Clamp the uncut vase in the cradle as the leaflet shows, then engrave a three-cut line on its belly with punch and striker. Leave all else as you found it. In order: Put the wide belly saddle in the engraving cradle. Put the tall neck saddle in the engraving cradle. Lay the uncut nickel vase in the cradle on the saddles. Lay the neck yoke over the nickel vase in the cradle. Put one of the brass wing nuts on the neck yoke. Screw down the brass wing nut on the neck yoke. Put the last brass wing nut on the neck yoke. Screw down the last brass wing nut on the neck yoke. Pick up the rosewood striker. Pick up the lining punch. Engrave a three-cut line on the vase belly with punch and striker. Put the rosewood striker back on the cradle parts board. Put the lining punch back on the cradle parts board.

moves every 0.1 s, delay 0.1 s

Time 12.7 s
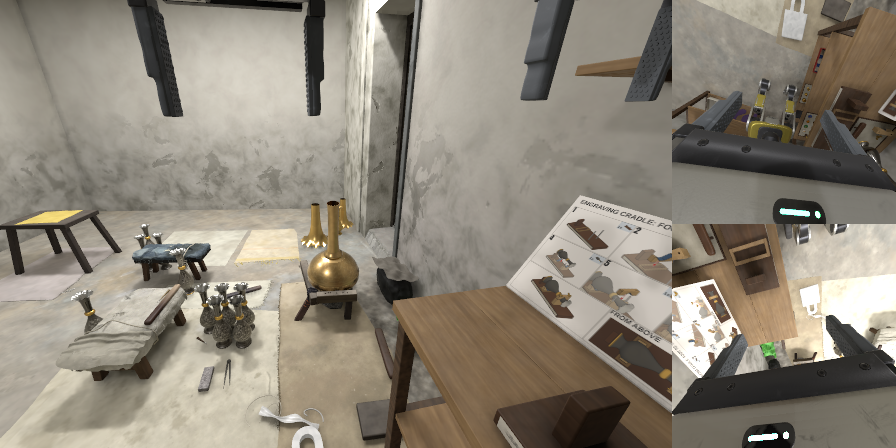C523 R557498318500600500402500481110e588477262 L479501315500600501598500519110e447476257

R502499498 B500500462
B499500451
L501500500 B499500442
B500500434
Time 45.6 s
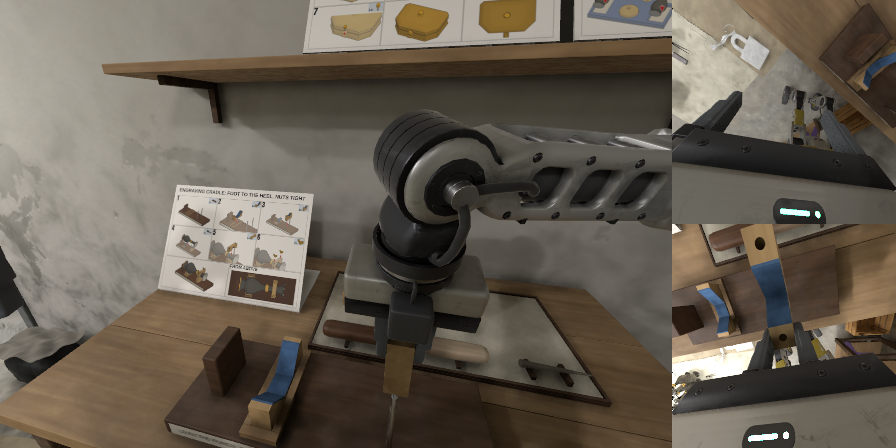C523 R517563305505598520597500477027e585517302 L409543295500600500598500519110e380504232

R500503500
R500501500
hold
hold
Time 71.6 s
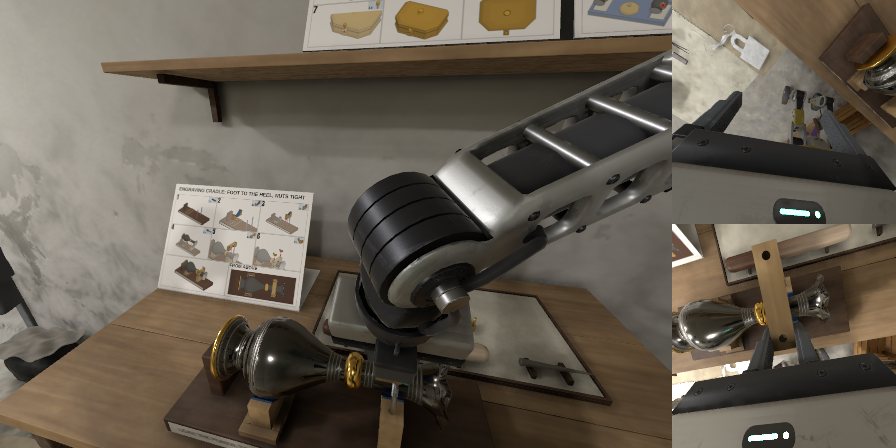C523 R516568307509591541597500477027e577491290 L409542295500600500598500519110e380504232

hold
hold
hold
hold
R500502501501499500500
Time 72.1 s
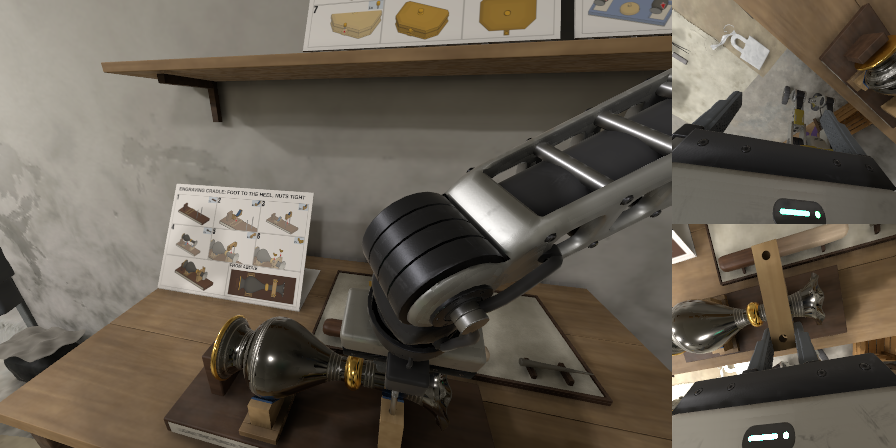C523 R518570306510591541597500477027e578492291 L409542295500600500598500519110e380504232

R500504501
R500505500
R500505500
R500505500
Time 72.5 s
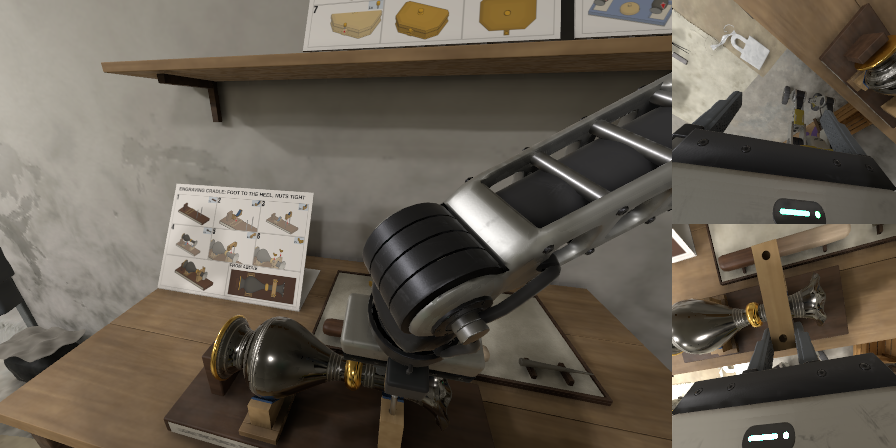C523 R518572307509590542598500478027e578492291 L409542295500600500598500519110e380504232

R500505500
hold
hold
hold
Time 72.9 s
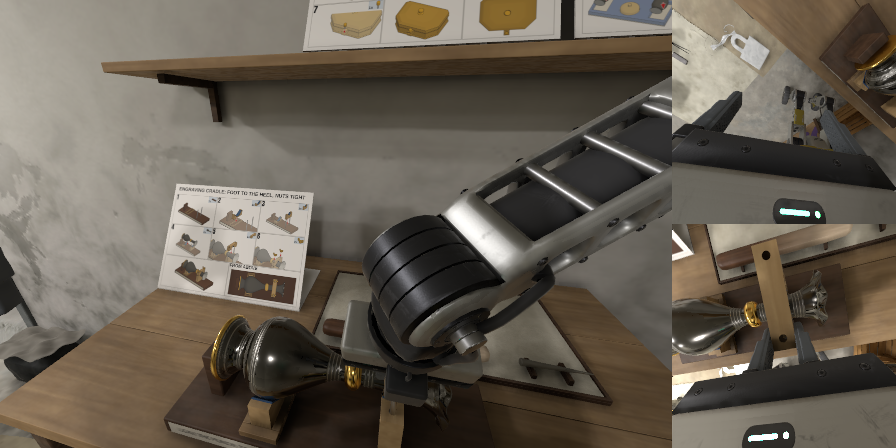C523 R518574307509590542598500478027e577493292 L409542295500600500598500519110e380504232

R500510500e495501503
R500521500e490505507
R500523500e490507510
R500519500e492507509
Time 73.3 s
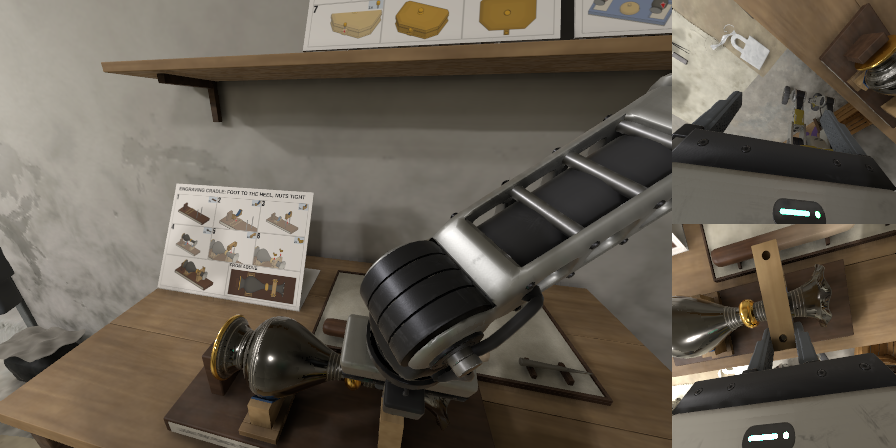C523 R518579307510590542597500478027e575494294 L409542295500600500598500519110e380504232

R500514499
R500510500
R500505500
hold
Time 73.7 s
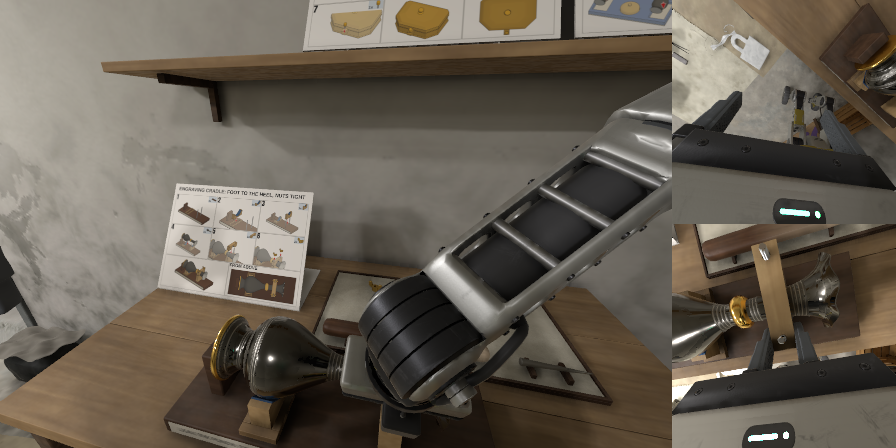C523 R518584307510590542597500478027e572497297 L409542295500600500598500519110e380504232

R500501500499500500500
hold
hold
R500500500500500500500
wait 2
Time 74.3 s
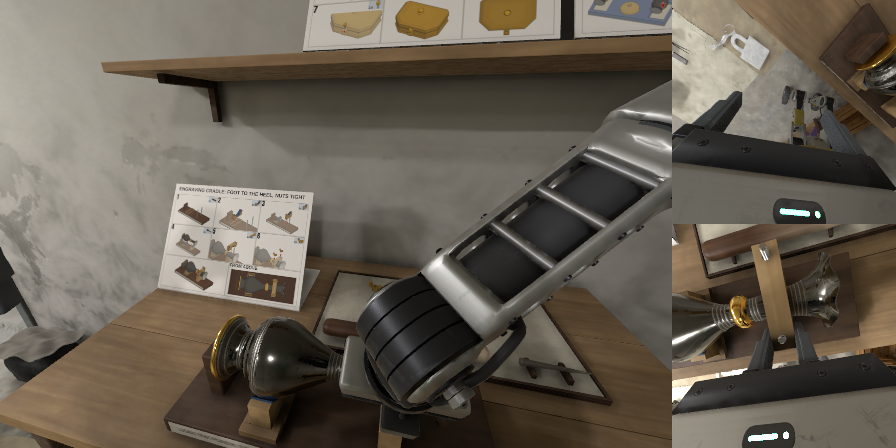C523 R518584306510590542597500478027e572497297 L409542295500600500598500519110e380504232

hold
R500500500500500500516
hold
hold
hold
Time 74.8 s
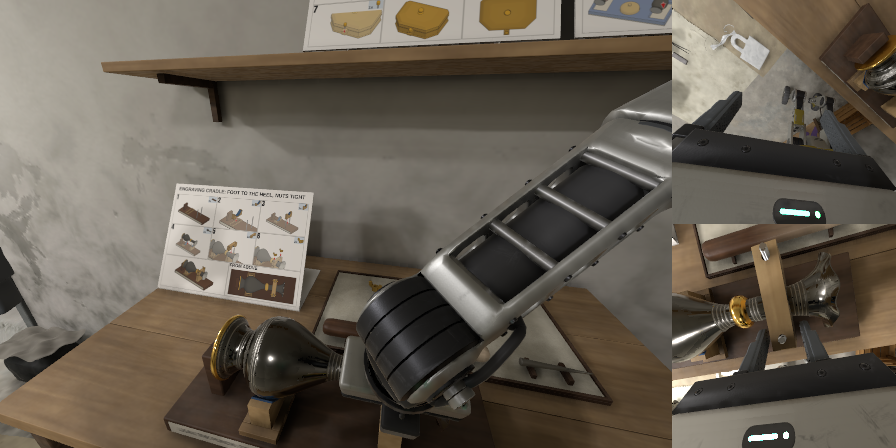C523 R518584306510590542597500478043e572496297 L409542295500600500598500519110e380504232

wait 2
R500488498499500500500
R500476499
R501467510500498500500
R502466526501496500488
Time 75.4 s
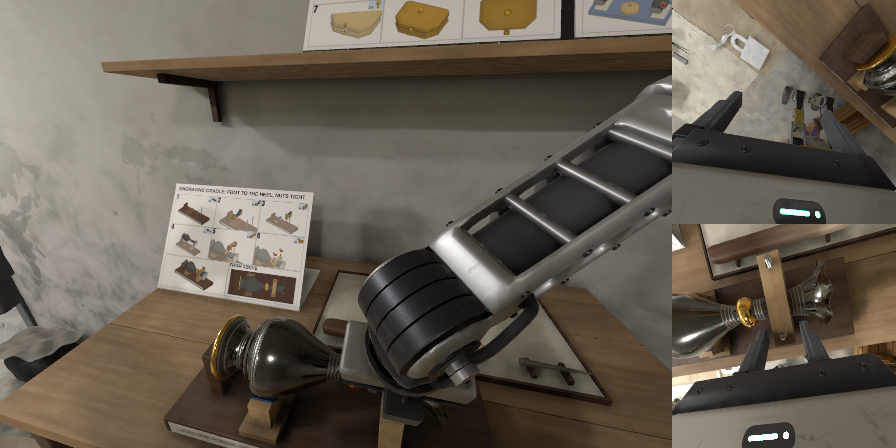C523 R518578306510590541598499478043e574495295 L409542295500600500598500519110e380504232

R505478544502493500500
R507493557503490500500e521514500
R508502563503488500500e517517504
R507504564503487500500e513518506
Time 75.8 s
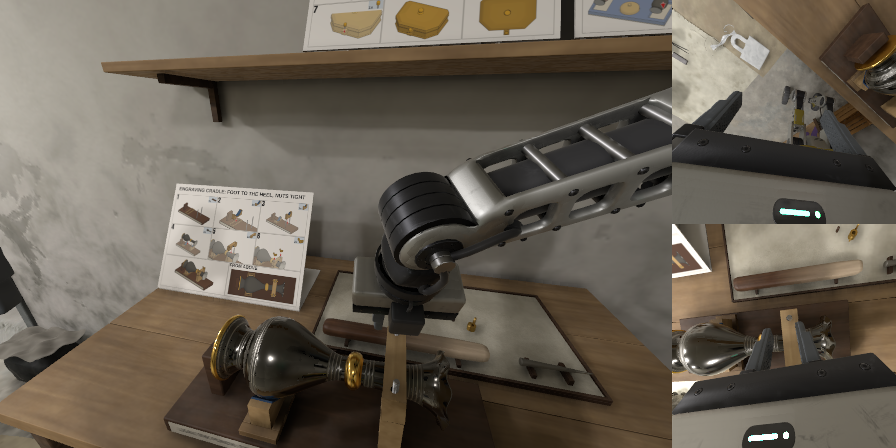C523 R520570326505589545599500490031e584497292 L409542295500600500598500519110e380504232

R507507563504486500500e509520508
R507511563504485500500e506521510
R507516562504485501500e502522512
R506520560505485501500e499523513
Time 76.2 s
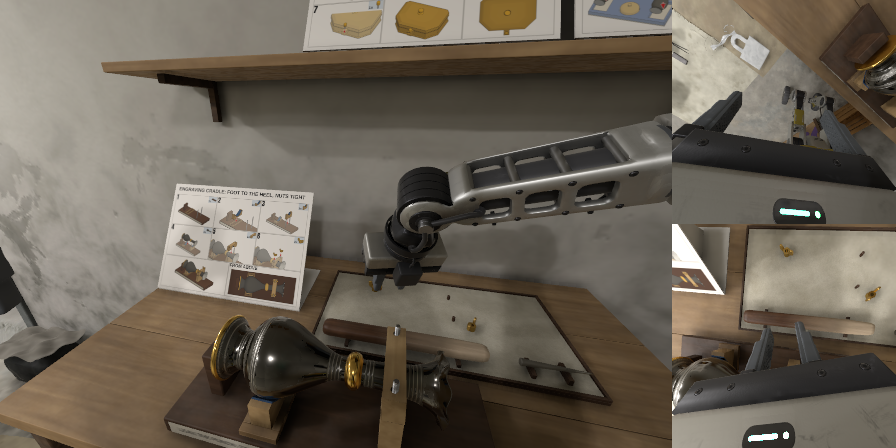C523 R523574353495587548599500511031e588505295 L409542295500600500598500519110e380504232

R506524558505485501500e495526515
R505527557504486501500e490528517
R505529556504487501500e487532518
R504530555504487502500e483534518
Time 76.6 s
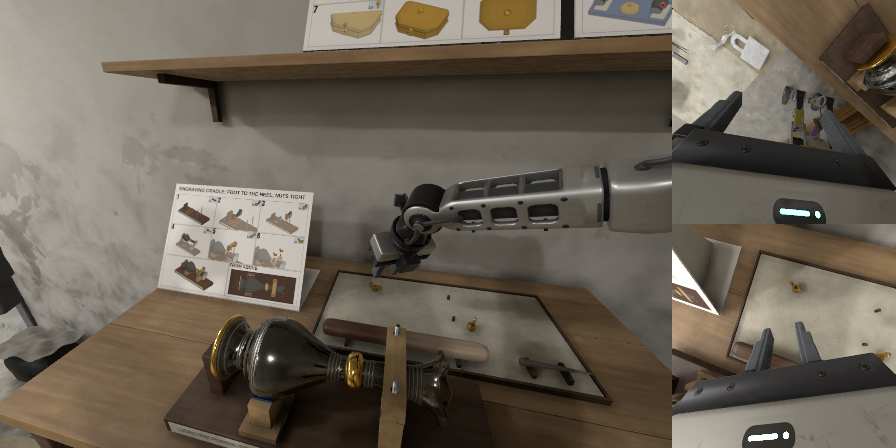C523 R526584378483585550595500531031e586516302 L409542295500600500598500519110e380504232

R504531552503489502500e478538518
R503530546503491501500
R501529531502494501500
R499524516
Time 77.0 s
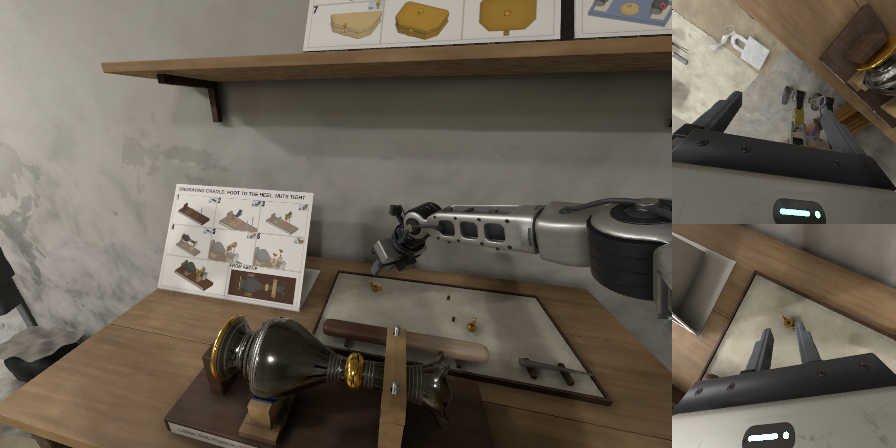C523 R528597398474583550589501545031e577532309 L409542295500600500598500519110e380504232

R497514506501499500500
hold
R499501500
hold
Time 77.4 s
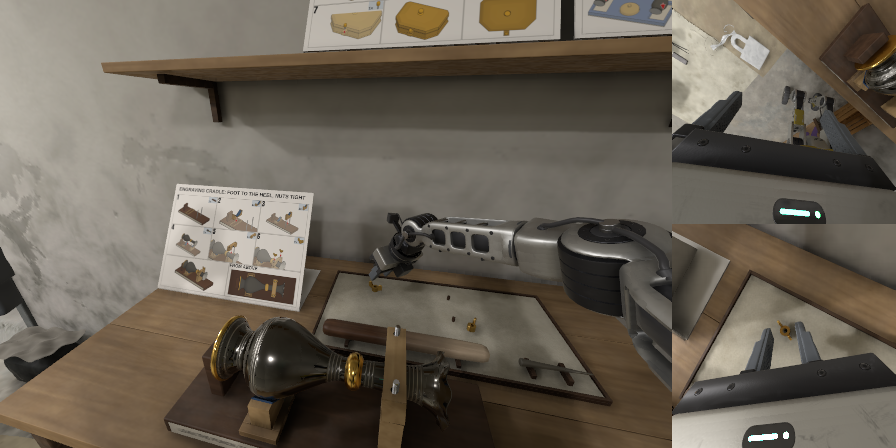C523 R528602401473582550588501547031e573538311 L409542295500600500598500519110e380504232

hold
hold
R497511502500498500495
R495521505500496500500
R494526505500496500500
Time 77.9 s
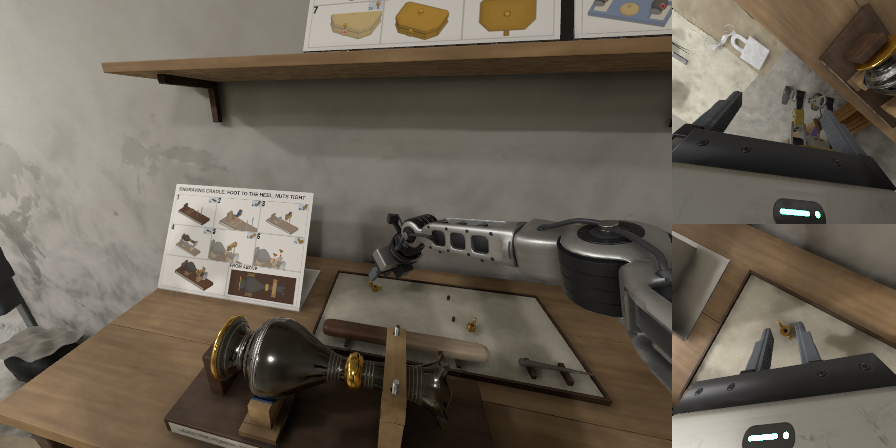C523 R527603402473582550588500547027e572540311 L409542295500600500598500519110e380504232

R496522504
R498513502
hold
R499500501
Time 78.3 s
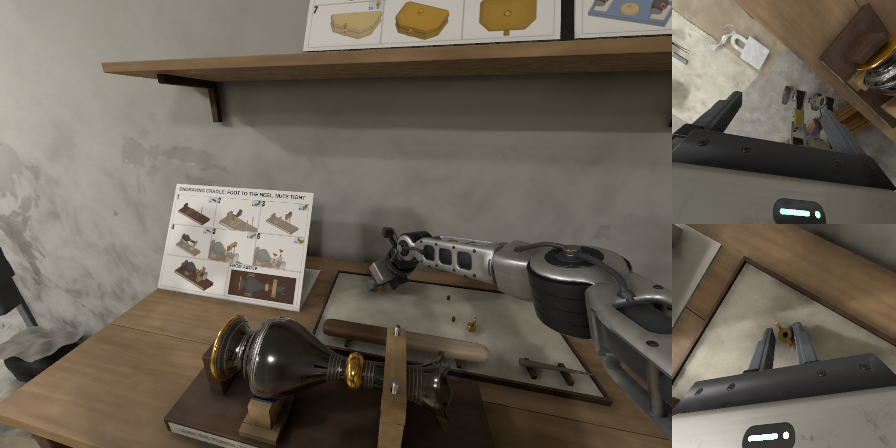C523 R526612403471582549586500551026e567547312 L409542295500600500598500519110e380504232

R500500500500500500473
hold
hold
R500500500
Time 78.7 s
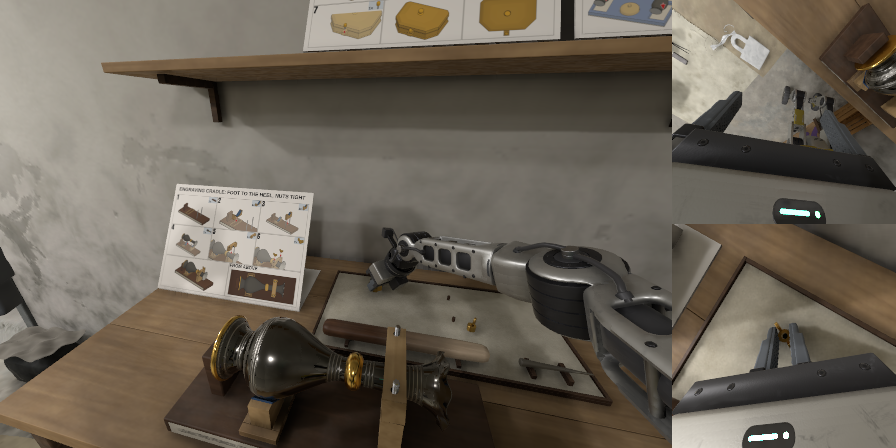C523 R525612403471582549586501551016e567547312 L409542295500600500598500519110e380504232

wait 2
R500487500
R500472498
R500461485500496500500
R501460468500491500500
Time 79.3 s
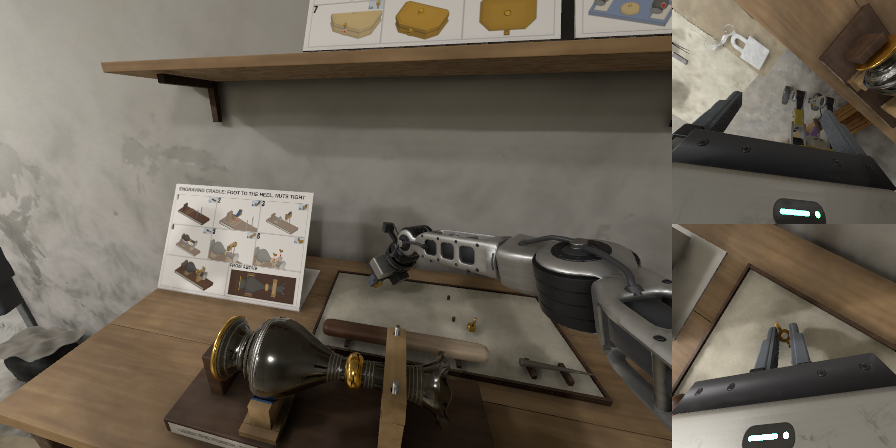C523 R525607403471582549586501550016e569543312 L409542295500600500598500519110e380504232

R502463453500487500500
R502467443500483500500
R502470439499480500500e546481472
R501470438499479500500e540485471
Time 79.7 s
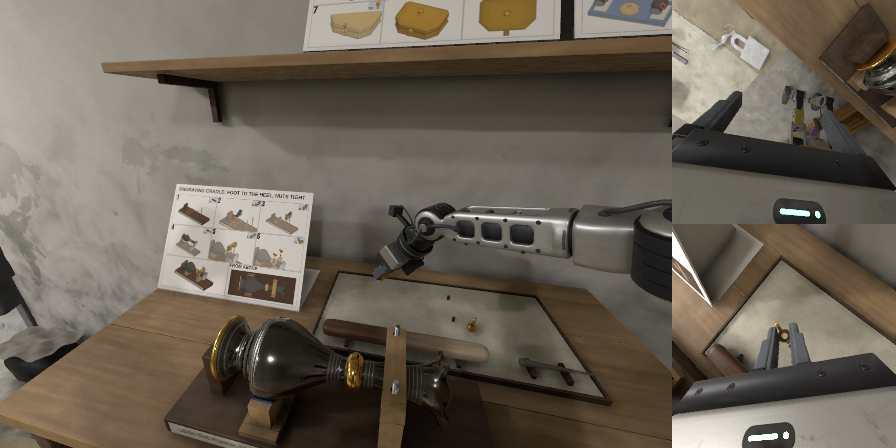C523 R526591385463582544576500565016e588531304 L409542295500600500598500519110e380504232

R501471437499478500500
R502471437500478500500
R502470438500478500500
R502470438499479500500
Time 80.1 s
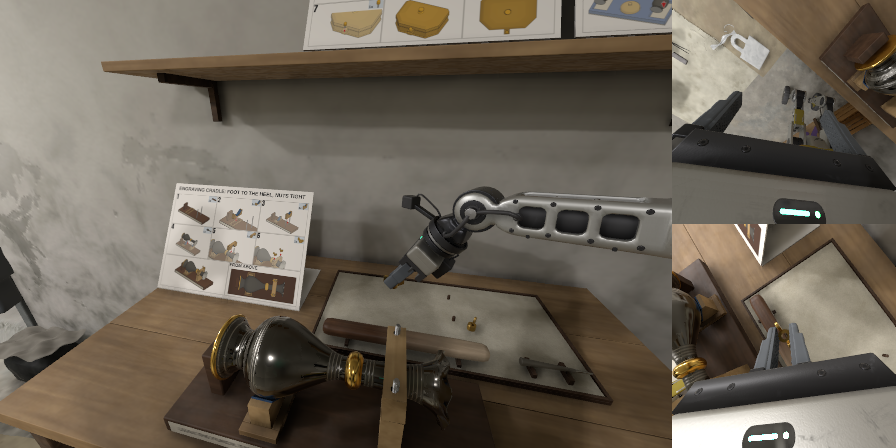C523 R527578358451582531553500585016e605526291 L409542295500600500598500519110e380504232

R502471440499482500500
R502474444499485500500
R502487458499489500500e512500482
R501500474499493500500
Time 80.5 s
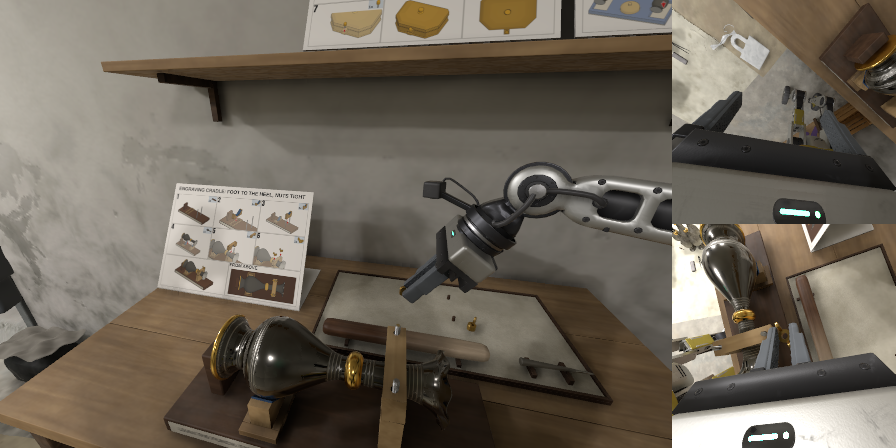C523 R528566333445582517530500596016e614527280 L409542295500600500598500519110e380504232

R500505488
hold
hold
hold
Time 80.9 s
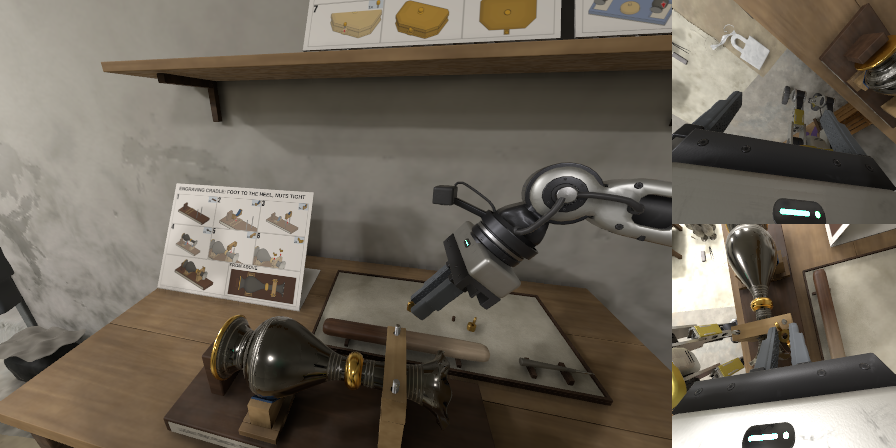C523 R528566326444582513524501597016e616528277 L409542295500600500598500519110e380504232

hold
R494503501
R488506502
R485508502
R486509502
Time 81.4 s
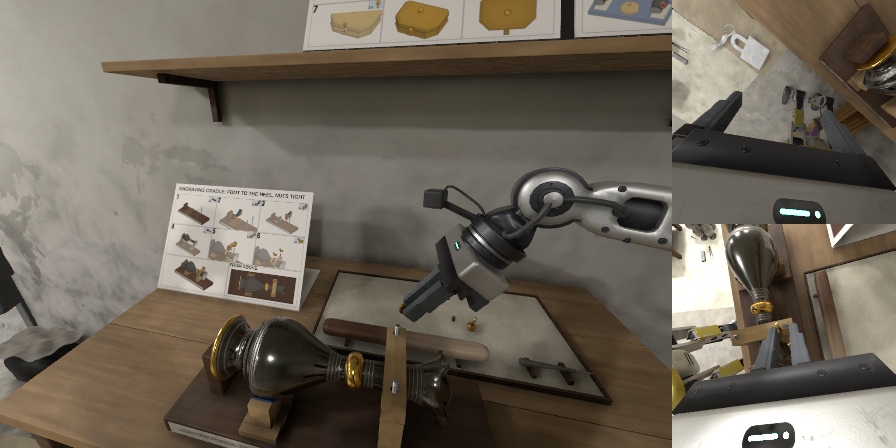C523 R525568327444582513524501597016e615527278 L409542295500600500598500519110e380504232

R491509501
R495509501500499500500
R498506500
hold
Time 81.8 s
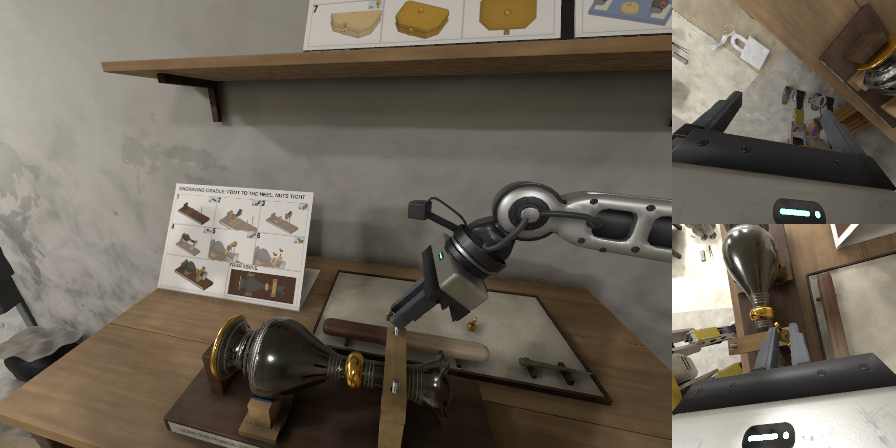C523 R521572327444582512523501597016e613527282 L409542295500600500598500519110e380504232

R500500500
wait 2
R500502500
R500503500
R500504500
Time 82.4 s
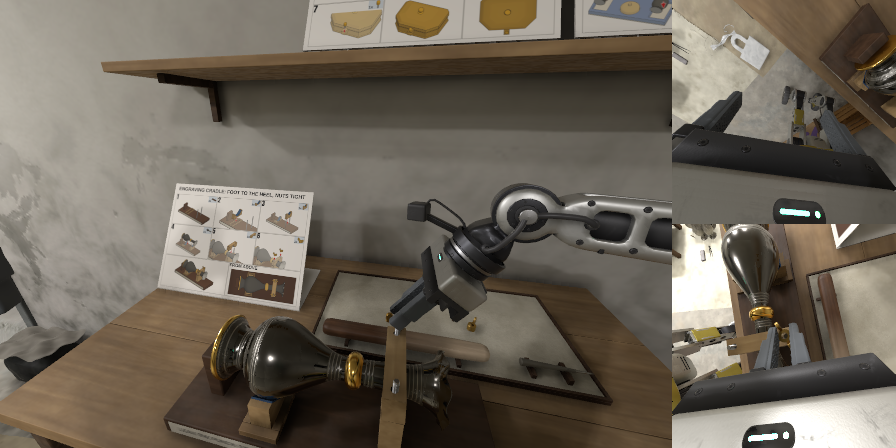C523 R521572327444582513523501597016e613527282 L409542295500600500598500519110e380504232

R500504500
R500505500
R500505500
R500504500
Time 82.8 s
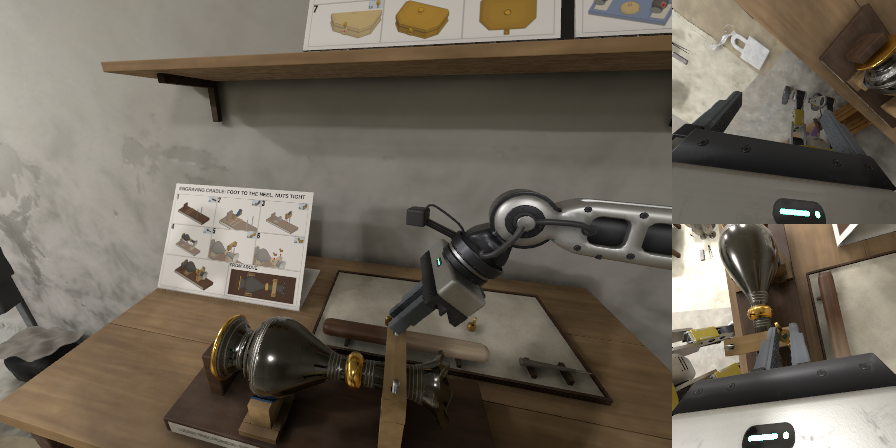C523 R521574327444582513523501597016e613528282 L409542295500600500598500519110e380504232

R500503500
R500502500
hold
hold
R500501500501512500500
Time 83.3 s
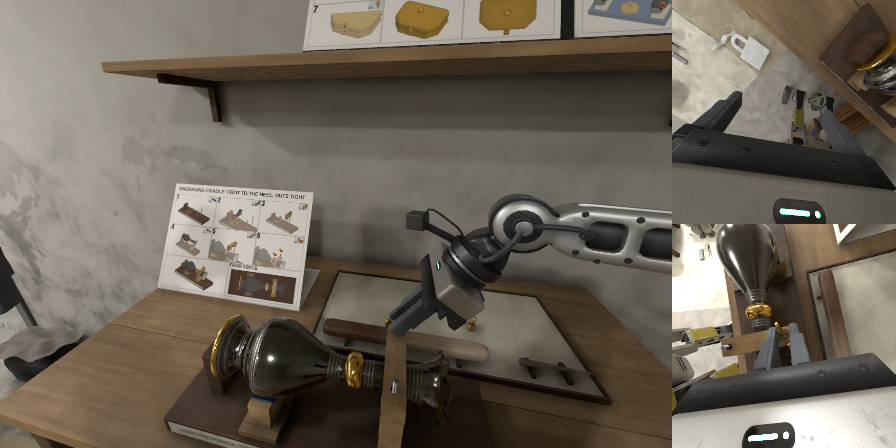C523 R521575328444582513523501597016e613528282 L409542295500600500598500519110e380504232

R500501501500524500500
R501502501500532500500
R501502501500536500500e496489503
R502502501499537500500
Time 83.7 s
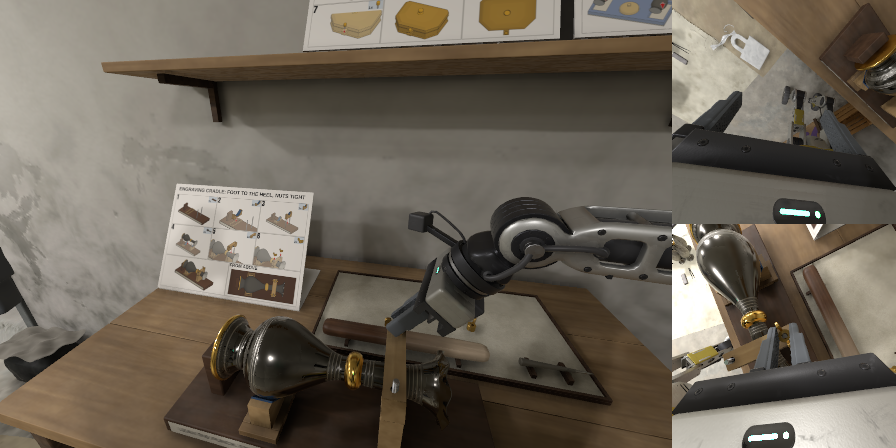C523 R521575328451582529550499586016e613527281 L409542295500600500598500519110e380504232

R502502500499535501500
R501501500499524501500
R501501499499510500528
hold
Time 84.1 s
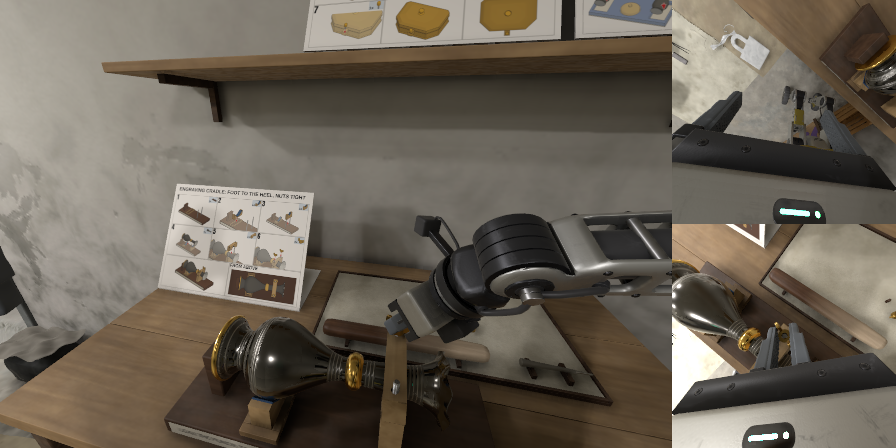C523 R522575328469582549584500554016e609522286 L409542295500600500598500519110e380504232

hold
hold
hold
hold
R501501500492500495500
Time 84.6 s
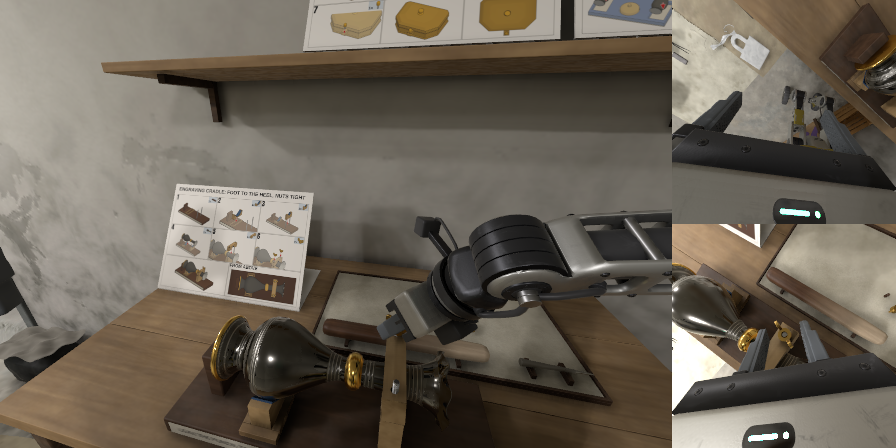C523 R522576328470582549585500552044e608522286 L409542295500600500598500519110e380504232

R502501500483500489500
R503499501475500484500
R503497499470500482500e462479524
R502496498473500484500
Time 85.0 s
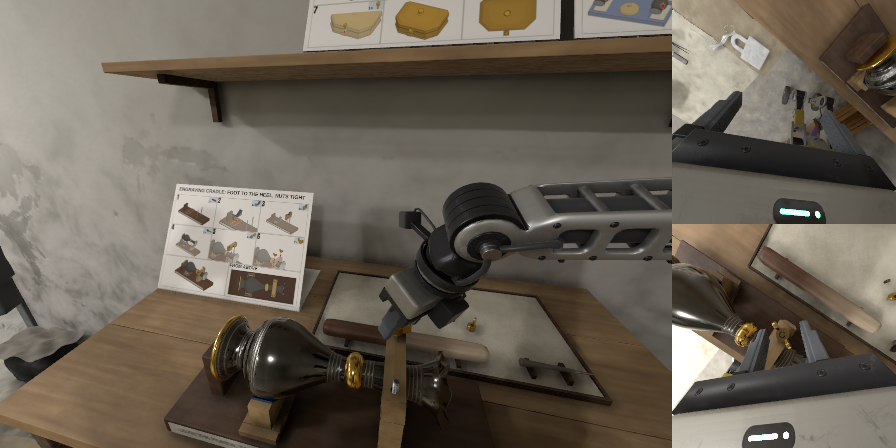C523 R523576328483594529585499552044e601517292 L409542295500600500598500519110e380504232

R502496499481500489500
R501498507490500494500
R501500516
R503501518
